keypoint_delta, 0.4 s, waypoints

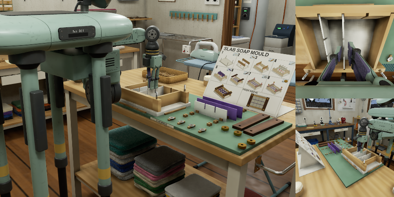R 25 407 1487, 1 100 1, 66 0 -75, 18. Base. Camera 1354, 0 31 95, 100 -1 0

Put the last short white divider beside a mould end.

R563485455512501512490500489 B500500500
